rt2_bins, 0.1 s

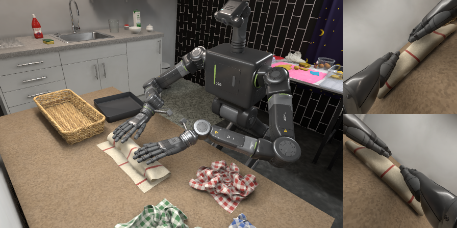R 604 -86 8, 45 14 -88, 85 26 47, 29, tips 56 104 75, 27 142 100, 4 153 102, -17 145 98, -40 123 85. L 604 73 6, 45 -14 -88, -84 26 -47, 29, tips 55 -104 75, 27 -143 96, 4 -153 102, -18 -145 98, -40 -123 85. Base. Camera 1006 583 603, -59 -64 -50, -75 66 4

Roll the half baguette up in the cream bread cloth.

0 128 128 126 128 128 128 178 128 128 128 128 128 128 128 128 128 128 128 128 128 128 128 128 128 126 128 128 128 176 128 128 128 128 128 128 128 128 128 128 128 128 128 128 128 128 128 128
